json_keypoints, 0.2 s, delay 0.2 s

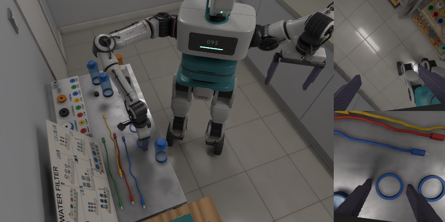R 484 -251 864, 0 0 -100, -85 -53 0, 78. L 325 297 1228, 0 0 -100, 0 -100 0, 128. Base. Camera 1058 -17 1962, -57 -11 -81, -20 98 0
{"right": {"points": [483.7, -250.6, 983.6, 525.0, -225.1, 863.5, 442.2, -276.9, 863.7]}, "left": {"points": [325.1, 297.0, 1347.9, 325.2, 223.0, 1227.9, 325.1, 371.0, 1227.9]}, "base": [0.0, 0.0, 0.000]}

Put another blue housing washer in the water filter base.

{"right": {"points": [483.5, -250.7, 983.6, 520.7, -227.7, 863.6, 446.5, -274.2, 863.7]}}
